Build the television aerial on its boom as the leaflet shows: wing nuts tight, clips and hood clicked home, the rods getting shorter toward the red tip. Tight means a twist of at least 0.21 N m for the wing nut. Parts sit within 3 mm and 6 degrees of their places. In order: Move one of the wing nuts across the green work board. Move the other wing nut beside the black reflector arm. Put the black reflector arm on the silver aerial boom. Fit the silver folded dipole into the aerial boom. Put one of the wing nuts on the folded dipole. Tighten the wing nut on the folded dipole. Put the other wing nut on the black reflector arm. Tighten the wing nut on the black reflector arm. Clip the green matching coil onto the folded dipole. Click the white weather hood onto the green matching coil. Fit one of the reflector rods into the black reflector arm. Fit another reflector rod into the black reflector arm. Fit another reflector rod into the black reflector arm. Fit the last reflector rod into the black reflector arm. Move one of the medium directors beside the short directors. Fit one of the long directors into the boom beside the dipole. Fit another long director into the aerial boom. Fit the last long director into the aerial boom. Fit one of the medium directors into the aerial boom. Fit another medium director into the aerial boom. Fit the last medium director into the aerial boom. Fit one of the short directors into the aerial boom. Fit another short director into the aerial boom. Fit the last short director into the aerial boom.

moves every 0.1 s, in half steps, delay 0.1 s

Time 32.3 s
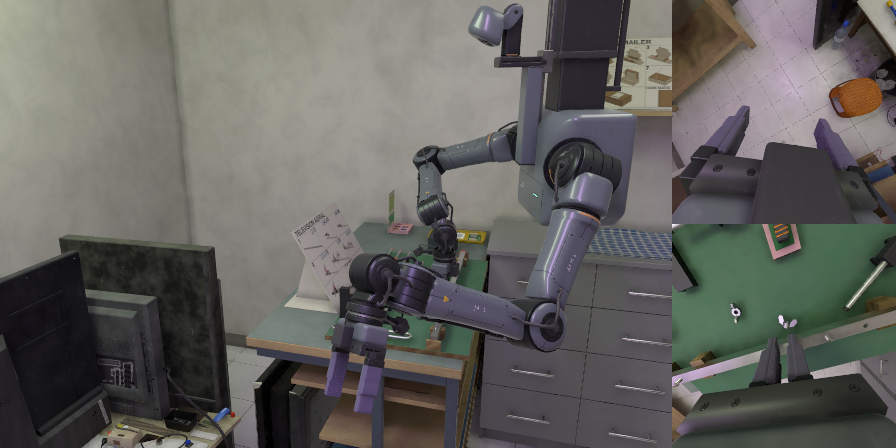C516 R579678635500600500546500589014e578581703 L501635442476588459454527585094e594623487

hold
hold
R481506510
R463512518
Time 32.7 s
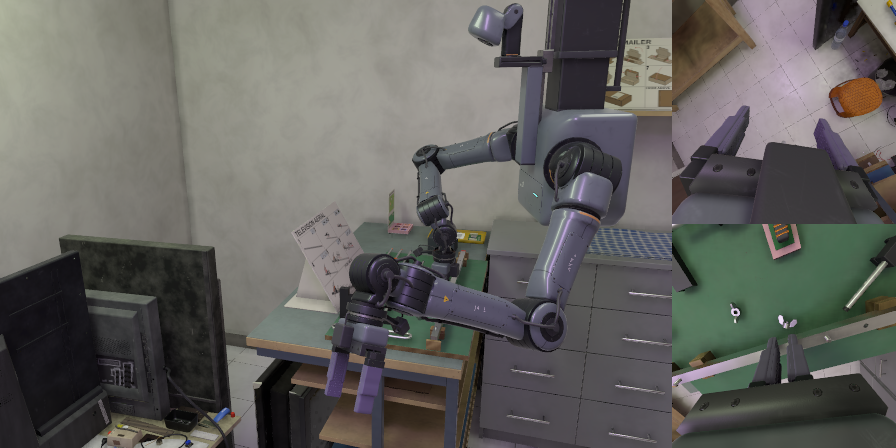C516 R578678635500600500545500589014e578580703 L501635442476588459454527585094e594623487

R462520520
R470528516498502499500
R484534507
R495534502500500500500
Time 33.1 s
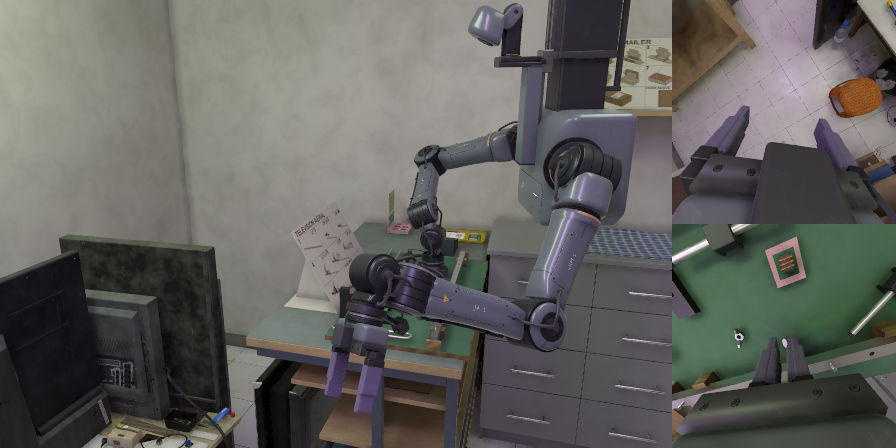C516 R571683639500600500546500589014e580581705 L501635442476588459454527585094e594623487

R500528500
R500520500500500500486
R502512501
hold
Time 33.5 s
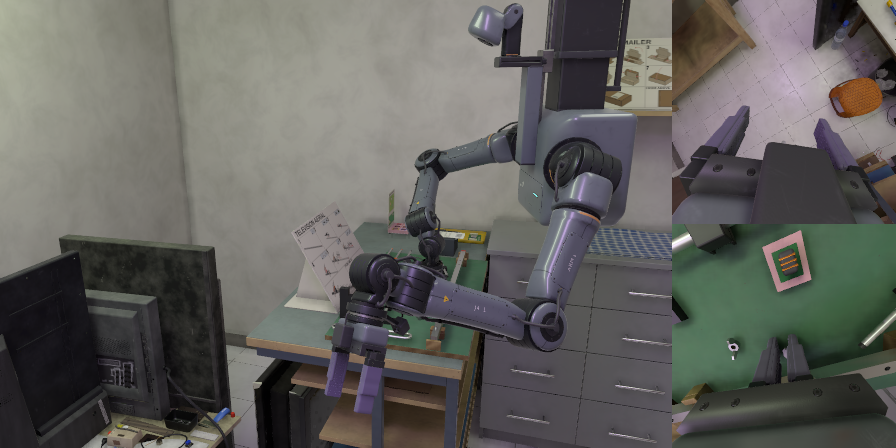C516 R571689639501600500546500589014e580584704 L501635442476588459454527585094e594623487

hold
hold
hold
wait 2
R500478500
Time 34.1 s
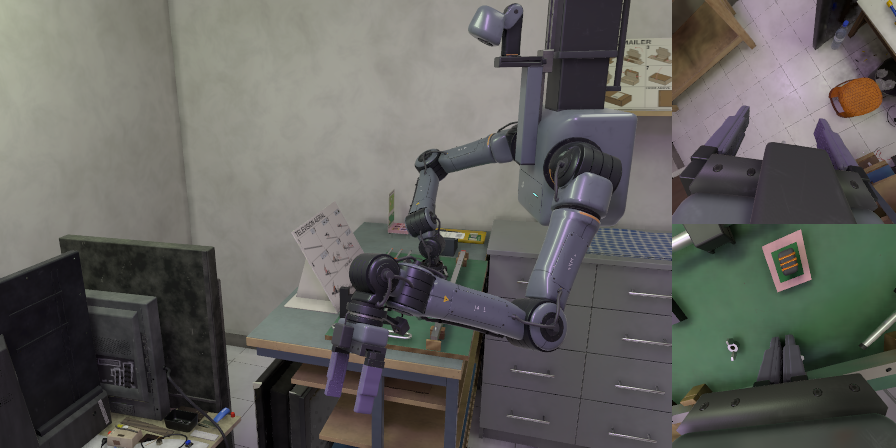C516 R570689639500600500546500589007e580584704 L501635442476588459454527585094e594623487

R499456497502492501500
R494456493507468505500e476474484
R488470487512442509500e464478466
R484484481514426514500e463486458
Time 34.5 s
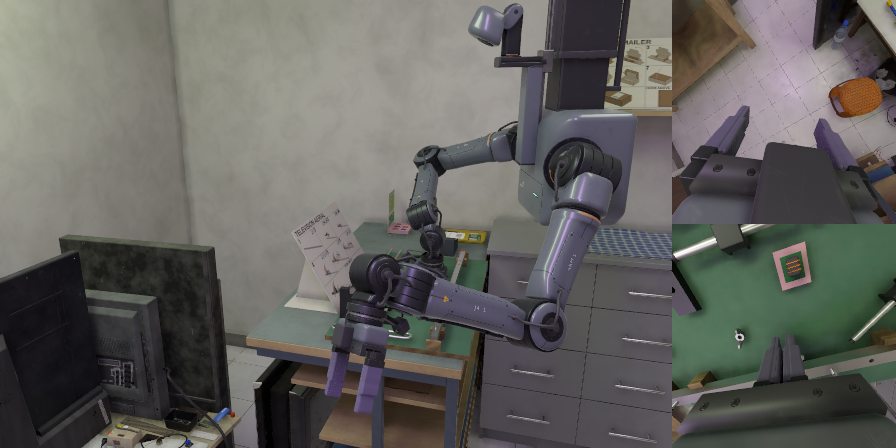C516 R570682639498600502536499593007e578581703 L501635442476588459454526585094e594623487

R483494478513420516500e469490464
R483500478511420517500e480494475
R483500476507420520500e491494490
R482498474504420523500e502492507
